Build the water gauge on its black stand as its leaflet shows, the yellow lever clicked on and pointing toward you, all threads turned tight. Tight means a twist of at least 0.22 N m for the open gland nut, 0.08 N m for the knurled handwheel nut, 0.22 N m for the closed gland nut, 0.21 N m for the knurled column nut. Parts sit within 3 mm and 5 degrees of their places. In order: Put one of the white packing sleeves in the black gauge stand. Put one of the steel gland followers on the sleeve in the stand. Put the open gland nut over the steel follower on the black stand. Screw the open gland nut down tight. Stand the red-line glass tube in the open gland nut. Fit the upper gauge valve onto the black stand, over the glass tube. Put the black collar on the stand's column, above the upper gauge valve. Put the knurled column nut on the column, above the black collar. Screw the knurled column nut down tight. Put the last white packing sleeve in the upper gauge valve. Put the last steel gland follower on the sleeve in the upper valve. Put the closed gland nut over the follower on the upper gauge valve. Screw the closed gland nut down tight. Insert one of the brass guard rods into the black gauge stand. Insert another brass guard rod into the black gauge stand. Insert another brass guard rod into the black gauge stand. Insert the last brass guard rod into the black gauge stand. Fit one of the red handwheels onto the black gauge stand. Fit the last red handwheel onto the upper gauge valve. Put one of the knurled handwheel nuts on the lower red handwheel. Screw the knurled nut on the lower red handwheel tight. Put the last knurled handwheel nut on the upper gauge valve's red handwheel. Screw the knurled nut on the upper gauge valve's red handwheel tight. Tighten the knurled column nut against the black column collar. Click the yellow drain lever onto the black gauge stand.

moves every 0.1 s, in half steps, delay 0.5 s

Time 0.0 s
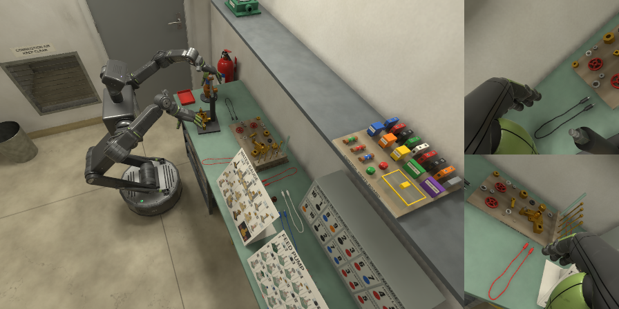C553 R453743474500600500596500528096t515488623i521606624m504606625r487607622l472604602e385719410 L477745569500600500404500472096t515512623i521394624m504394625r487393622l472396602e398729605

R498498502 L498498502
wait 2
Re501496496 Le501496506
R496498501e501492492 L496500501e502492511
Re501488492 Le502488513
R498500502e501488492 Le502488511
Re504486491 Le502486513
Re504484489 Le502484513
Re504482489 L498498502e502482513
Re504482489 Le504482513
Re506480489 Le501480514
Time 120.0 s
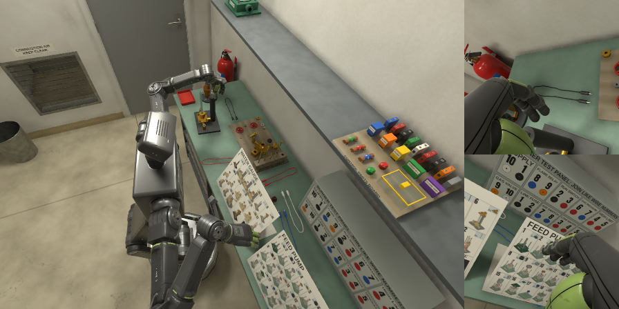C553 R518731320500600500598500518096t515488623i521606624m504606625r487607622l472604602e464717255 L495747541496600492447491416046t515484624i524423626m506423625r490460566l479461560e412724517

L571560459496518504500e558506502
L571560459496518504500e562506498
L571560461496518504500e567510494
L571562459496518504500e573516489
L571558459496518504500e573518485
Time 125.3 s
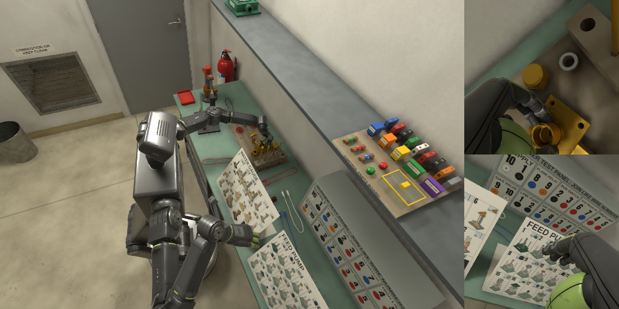C553 R518731320500600500598500518096t515488623i521606624m504606625r487607622l472604602e464718255 L566816502471595488413468462025t515474624i524436626m506432625r490460563l479460556e483745496

L500476498
Lt507463483i497524490l500499499
hold
Lr499499499l500499499
hold
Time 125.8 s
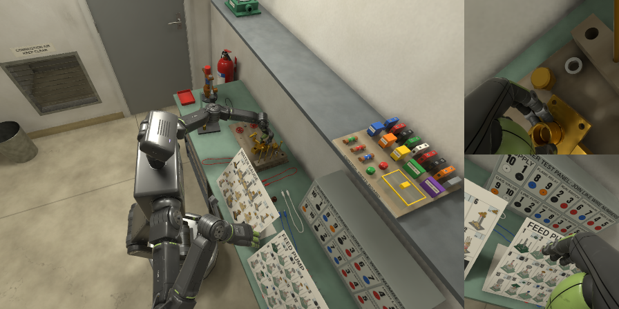C553 R518731320500600500598500518096t515488623i521606624m504606625r487607622l472604602e464718255 L566806502471595487413468462022t513472624i524436626m505433625r491460559l479461553e482741498

L494488498
Lt508463483i493519492m500521490r500498499
hold
hold
L484490499500492502500
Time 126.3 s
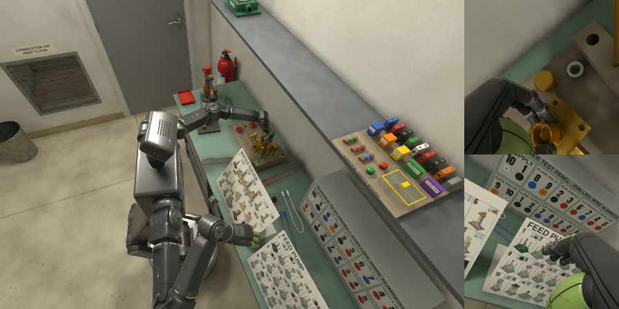C553 R519731320500600500598500518096t515488623i521606624m504606625r487607622l472604602e464718255 L566806502471595487413468462021t513472624i527439625m505433626r490459556l478459551e482741498

L468490500500482502500
L450492505502472502500
L441492506502464502500t499464483i499522491
L437494508500462502500
L439494508500462502500
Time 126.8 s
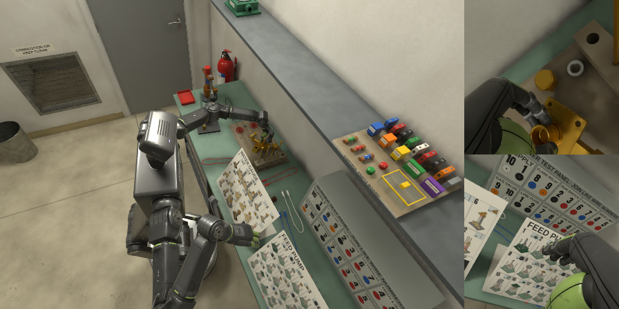C553 R519731320500600500598500518096t515488623i521606624m504606625r487607622l472604602e464718255 L565806502471595487413468461020t517471624i521437625m504434625r490457556l478458551e481741500

L439494506500462502500
L439494506500462502500t499464483i498520491
L439494506502462502500
L439492506502462502500
L437492506500462502500t499464483i498519492
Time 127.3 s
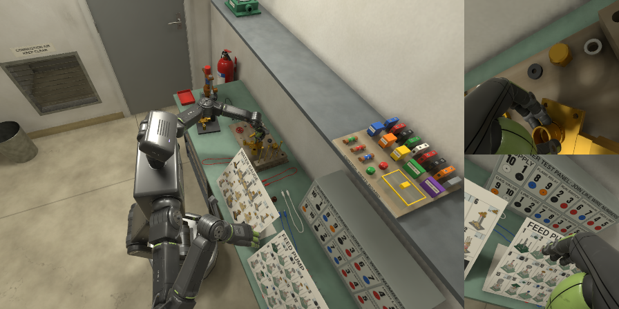C553 R518731320500600500598500518096t515488623i521606624m504606625r487607622l472604602e464718255 L551806503476595481429469437019t519471624i522438625m504434625r490457556l478458551e468740509

L437494506500464502500
L437496506500464504500t497468484i498517493m501524488
L436510504500462504500t505479489i499515495m500508498
L437512506500462502500i499515494
L439506506500462502500t501509506i503497503m503493507r500503511l501502509
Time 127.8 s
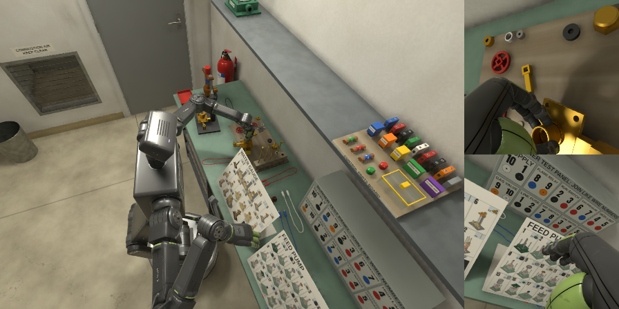C553 R518731320500600500598500518096t515488623i521606624m504606625r487607622l472604602e464718255 L535807505484596476456471415019t517471624i522439625m504434625r490457556l478458551e456738514

L437502506500462504500t500509506i500499502m502495505
L452500505502472502500t500507505m502497504r500502509
Lt500501502i501504500m501502501
L494498500500498502500t500498501i500503500m500504501
Lt501489496i499506498m499505497r500500499l500500499
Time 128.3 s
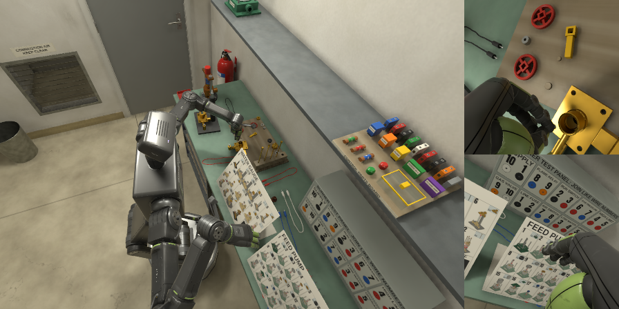C553 R518731320500600500598500518096t515488623i521606624m504606625r487607622l472604602e464718255 L519808507492596472489471405000t515451618i523448623m504450620r490457556l478459551e446737517

Lt503473487i496514494m498512493r500500497l500500497
L498490500r500500498l500500498
L498466502500500498500t502493496i499500499m501498499
L502442504500504494500t501519502i501483501m502482502r500500501l500500501
L509424509503512486500t500532503i503475501m502473503r500500502l500500502
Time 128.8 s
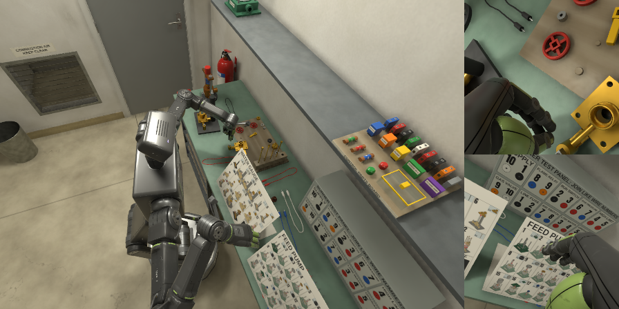C553 R518731320500600500598500518096t515488623i521606624m504606625r487607622l472604602e464718255 L511808508496596472506472404000t515459624i524448626m507448626r490460566l479461560e443736518

L515422511503518478500t499531503i501478501m501479502
L519438511502522474500t500518501i499486500m501486501
L521454513502524472500i498495499m501494500
L521462513502524472500
L521466511500524472500
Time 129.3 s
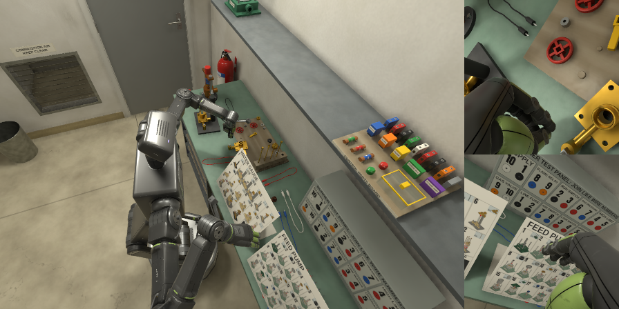C553 R518731320500600500598500518096t515488623i521606624m504606625r487607622l472604602e464718255 L512800509498596472502472404002t515459622i524441626m505442624r490460564l479461558e439733519

L521468511498524472500
L521470511496522472500
L521470513494522472500
L521470513494522472500
L521470513492522473500
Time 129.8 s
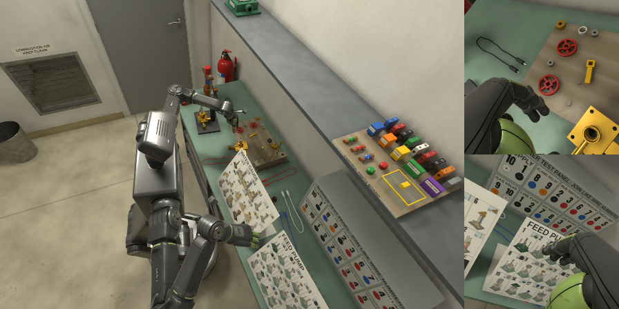C553 R518731320500600500598500518096t515488623i521606624m504606625r487607622l472604602e464718255 L519785512516595473475477406046t515484625i524423626m506422626r490460566l479461559e428728519

L521470513492522473500
L523470516490522473500
L523472514490522475500
L523472514490522475500
L521472513490520477500
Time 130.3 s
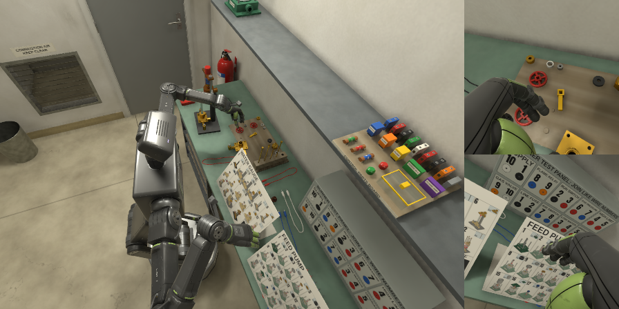C553 R518731320500600500598500518096t515488623i521606624m504606625r487607622l472604602e464718255 L526777515533587463450483415047t515484625i524422626m506422626r490460566l479461559e420726519

L517478511491516483500
L512484505493510487500
L504492500496504494500
hold
hold
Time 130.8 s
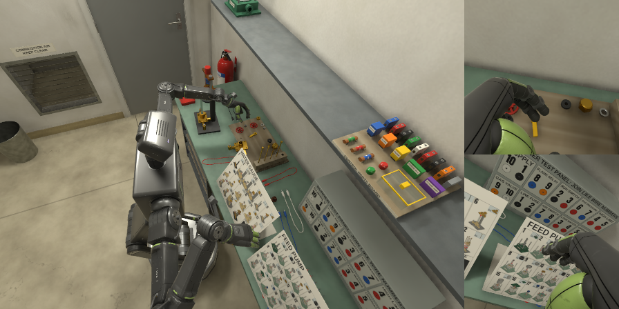C553 R518731320500600500598500518096t515488623i521606624m504606625r487607622l472604602e464718255 L533769519542573447430489429047t515484625i524422625m506422626r490460566l479461559e419725519

hold
hold
L500498500
hold
hold
hold
